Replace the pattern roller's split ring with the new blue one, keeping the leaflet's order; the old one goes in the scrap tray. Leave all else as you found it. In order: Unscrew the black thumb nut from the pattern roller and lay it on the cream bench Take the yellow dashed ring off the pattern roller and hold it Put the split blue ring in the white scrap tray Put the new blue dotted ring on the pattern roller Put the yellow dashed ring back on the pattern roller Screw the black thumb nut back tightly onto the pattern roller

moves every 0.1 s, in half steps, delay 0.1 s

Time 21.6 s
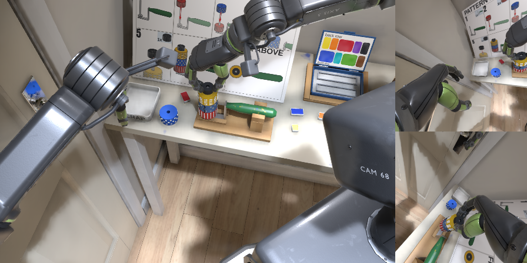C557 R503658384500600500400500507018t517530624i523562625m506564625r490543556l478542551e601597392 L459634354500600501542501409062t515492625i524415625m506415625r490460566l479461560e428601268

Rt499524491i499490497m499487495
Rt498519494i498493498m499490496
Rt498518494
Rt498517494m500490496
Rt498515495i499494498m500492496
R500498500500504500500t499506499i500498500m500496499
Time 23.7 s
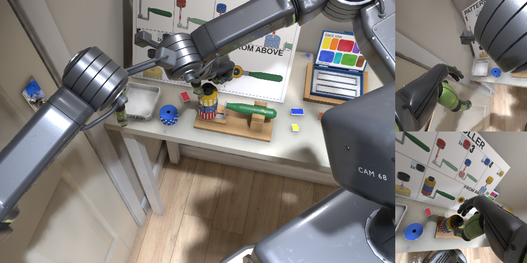C557 R502658384500600499563500577036t516521624i523572625m506572625r490540566l479539560e560590379 L459634354500600501542501409062t515492625i524415625m506415625r490460566l479461560e429601268

R503498497500608500500
R506502500500606500500e464530482
R506500500501606501500e467512479
R504496499501608501500e479508485
R503498497500608503500
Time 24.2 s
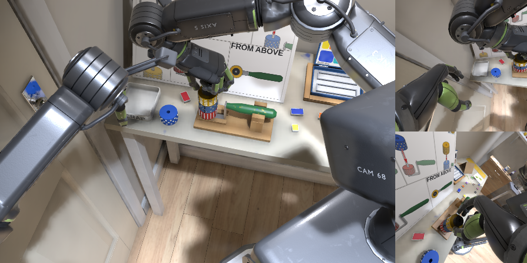C557 R503658384501600500597499477036t516521624i523572625m506572625r490540566l479539560e547597372 L459634354500600501542501409062t515492625i524415625m506415625r490460566l479461560e429601268

R501500499500604503500e514534523
R504500501500606503500e536536541
R506500500500606503500
R506500500501606501500
R504498499501608501500
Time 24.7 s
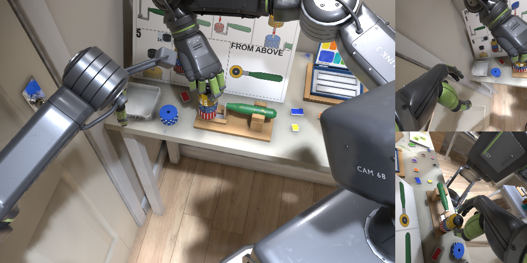C557 R502659384501600500533500406036t516521624i523572625m506572625r490540566l479539560e559602382 L459634354500600501542501409062t515492625i524415625m506415625r490460566l479461560e429601268

R504496499500606503500
R504498499500608503500
R504498499500606503500
R503498497501586504500
R503496497501558504500
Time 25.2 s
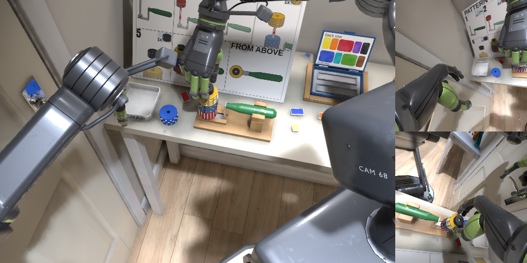C557 R503658384501600500443500418036t516521624i523572625m506572625r490540566l479539560e584596390 L459633354500600501542501409062t515492625i524415625m506415625r490460566l479461560e428601268

R501498499500532503500
R501498499500516503500
hold
hold
R501498499500500500500
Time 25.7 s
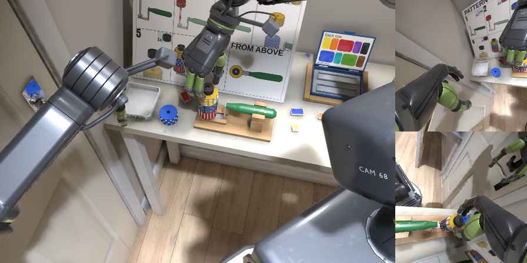C557 R502658384500600500431500428036t516521624i523572625m506572625r490540566l479539560e588594390 L459634354500600501542501409062t515492625i524415625m506415625r490460566l479461560e428601268

hold
Rt499502500i500499500m500498500
Rt499505500i500491500m500490500
Ri500491500m500495500
Rt500504500i500496500m500495500
Rt500504500i500497500m500497500
Rt500504500
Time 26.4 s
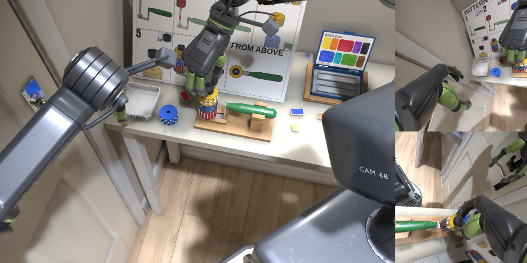C557 R502659384500600500431500428023t515527624i524565625m507565625r490540566l479539560e588594390 L459634354500600501542501409062t515492625i524415625m506415625r490460566l479461560e428601268

Rt500501500i500499500m500499500
Rt502516495i499493498m499492497r500500498l500500498
R503498500500498500500t503529488i498487495m499486493r500500497
R503498500500468500500t503530488i498486495m499486493l501500497
R501496499500426500500t502527490i498486495m500485494r500500497l501501497
R501496499501398499500t501525491r500500497
R501496499501390499500t501524492i498487496m500487495l501500498
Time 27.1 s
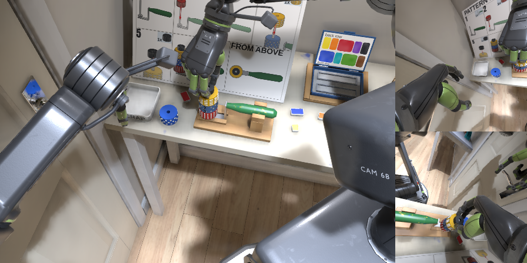C557 R503659384500600500452500412018t516530624i523563625m506564625r490540563l479539557e582598390 L459633354500600501542501409062t515492625i524415625m506415625r490460566l479461560e429601268

R500496497499390499500t501522493i498489497m499489496r500500497l500500498
R503496497500390497500t500519494i499491497m499490496l500500498
R503496497500390497500t500516495i499492498m499491497r500501497l500500498
R501496499500392497500t499513496i499494498m500493497r500501497l500501498e423492444
R501496499501392499500t499512496l500501498e437466444
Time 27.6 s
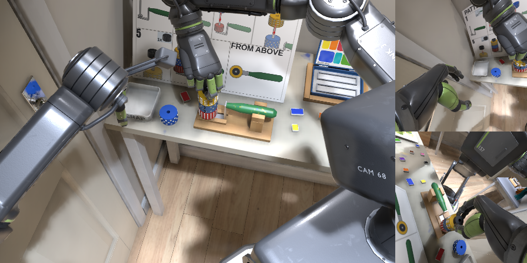C557 R502659384499600499549500413019t516529624i524563625m506564625r490540559l479540553e556604381 L459634354500600501542501409062t515492625i524415625m506415625r490460566l479461560e428601268

R503494500501392499500t499511497i499494498r500501498
R504494501501390499500t499512497l500501499
R504496501501390499500t499515496i499492498m499491497r500501499e503482497
R503496500501390499500t499516495r499501499e519496515
R500494500501390499500t499517495m499490496e530494521
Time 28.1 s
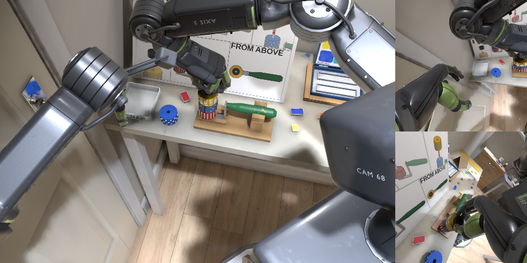C557 R503659384500600499600500506019t515529624i524563625m506564625r490542556l478541551e550597374 L459633353500600501542501409062t515492625i524415625m506415625r490460566l479461560e429601268

R500494500500392500500t500516496m500491497
R501494499500392500500t500514496r500501500
R501494499500394500500t500513496i499494498
R501496499500394500500t500512497m500493497
R503496500500394500500t499511497i499495498e571472525
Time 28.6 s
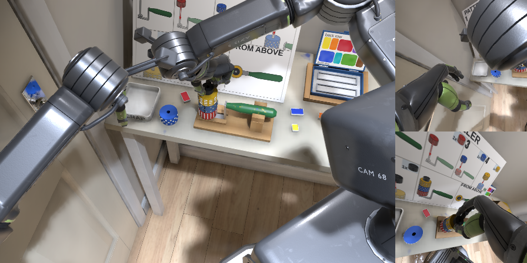C557 R502659384500600499547501588019t515529624i523563625m506564626r490543556l478542551e563590380 L459634353500600501542501409062t515492625i524415625m506415625r490460566l479461560e429601268

R503496500500392500500t499510497i500496499
R503496500500392500500
R503496500500392500500t500512497
R503496500500392500500i499495499
R503496500500394500500
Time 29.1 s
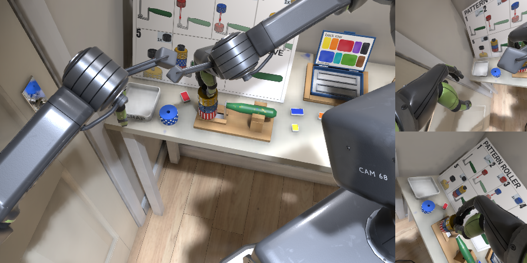C557 R503659384501600499450501587019t515528624i524562625m506564626r490543556l478542551e587590388 L459634354500600501542501409062t515492625i524415625m506415625r490460566l479461560e428602268

R503496500500402500500
R503498500500412500500
R501498501500422500500t500510498i499497499
R501498501497438500500t500509498m500494498
R501498501497456500500
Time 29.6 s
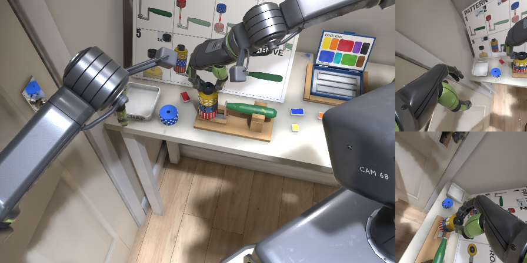C557 R503658384500600501402500521020t515528625i524562625m506564626r490543556l478542551e600597392 L459634354500600501542501409062t515492625i524415625m506415625r490460566l479461560e428602268

R501498499500474500500t499508498m500495498
R501498499500488500500i500497499
R501498499499494499500
hold
R501498499500500500500
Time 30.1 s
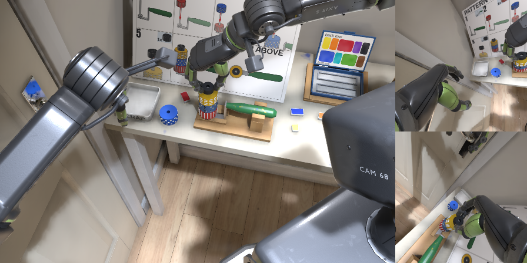C557 R503658384501600500400501503020t515528625i524563625m506564626r490543556l478542551e601599392 L459634354500600501542501409062t515492625i524415625m506415625r490460566l479461560e429602268

hold
Rt499508498m500496498
R501498499500506500500t500503500i500499500m500498500e497488497
R501498499500514500500t500499500i500501500m500501500
R501498499501536501500t500497500i500503500m500503500
R501498499501560501500t500495500i500505500m500505500e486482494
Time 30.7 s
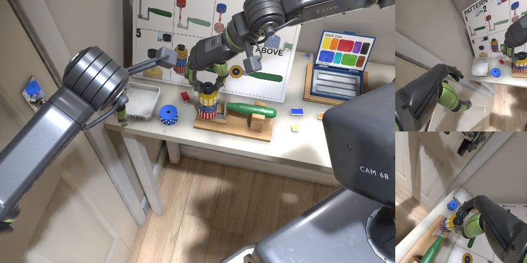C557 R503658384500600500401501512022t515527625i524563625m506565626r490543556l478542551e600596391 L459633354500600501542501409062t515492625i524415625m506415625r490460566l479461560e429601268

R501496499500572500500t500492499i500509500m500509499r500500503l500499503
R500496500499584501500t500495500m500506500r500500504
R500496500500594503500t500498500r500499504l501498506
R500498497501600501500t500501500r500498506
R500498497501606501500l500500503e402474474
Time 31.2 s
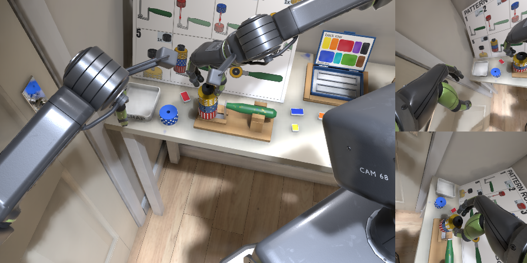C557 R503658384500600499435501576037t515520625i524572625m506573626r490542560l478540556e587590389 L459634354500600501542501409062t515492625i524415625m506415625r490460566l479461560e429602268

R501498499500608500500r500498503l500500502
R501498499500608500500r500500502l500500502
R503500497500608500500r500500502
R503500497500608500500
R506500497499608499500e425510462
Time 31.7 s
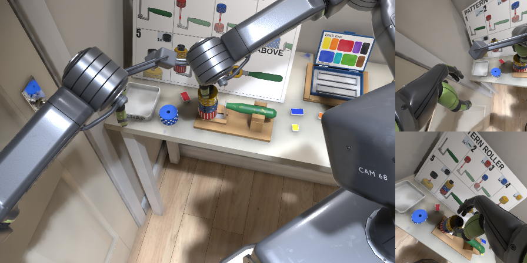C557 R502658384499600500529500596036t515521624i524573625m506573626r490541566l478539559e563590381 L459634354500600501542501409062t515492625i524415625m506415625r490460566l479461560e429601268

R506500497499608499500e432508461
R501496499500606500500e447534476
R503498497499608501500
R506502500499606501500e462528482
R506500500500606500500e467508476
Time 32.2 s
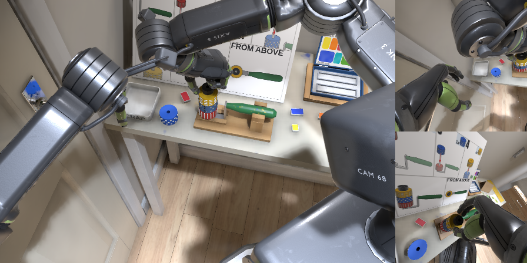C557 R502658384500600499597500525036t515521624i524573625m506573626r490541566l478539559e550596374 L459634353500600501542501409062t515492625i524415625m506415625r490460566l479461560e429601268

R504496499501606501500e476506485
R503498497501606501500
R501500499501606501500e516536524
R504500501500606503500e540534542
R507500501500606503500
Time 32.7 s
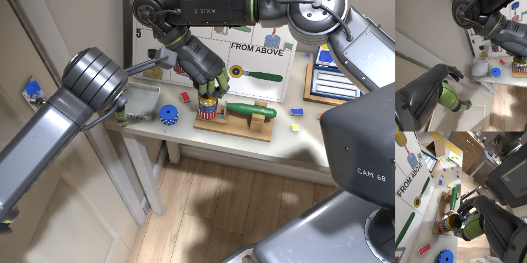C557 R502658384500600500573500432036t515521624i524573625m506573626r490541566l478539559e551602377 L459634353500600501542501409062t515492625i524415625m506415625r490460566l479461560e429601268

R506498500501606501500
R503498497501606501500
R503498497500608503500
R503498497500608503500
R504498499500606503500
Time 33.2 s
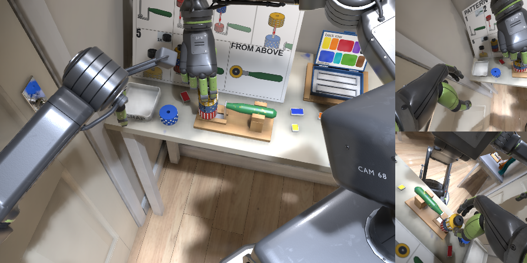C557 R502658384501600500482500402036t515521624i524573625m506573626r490541566l478539559e575598388 L459634353500600501542501409062t515492625i524415625m506415625r490460566l479461560e429601268

R504496499501582504500
R503496497501556504500
R501498496500530503500
R501500499500514500500
hold
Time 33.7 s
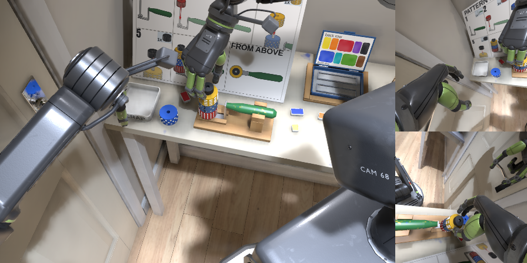C557 R503658384501600499432500427036t515521624i524573625m506573626r490541566l478539559e587593390 L459633354500600501542501409062t515492625i524415625m506415625r490460566l479461560e429601268

R503498500501502501500
hold
hold
Rt500504500i500496500m500495499
Rt500505500i500495500m500494499
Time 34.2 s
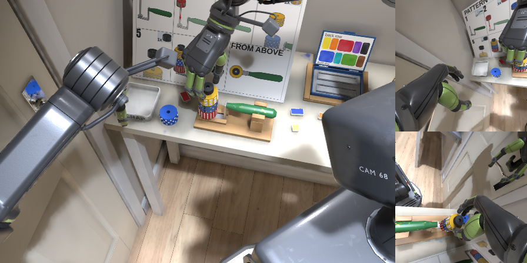C557 R503658384500600500430500428036t515521624i524573625m506573626r490541566l478539559e588593390 L459634354500600501542501409062t515492625i524415625m506415625r490460566l479461560e429601268

Rt500505500i500495500m500494500
Rt500504500i500495500m500495500
Rt500504500i500495500m500495500
Rt500504500
Rt500504499i499498499m500498499
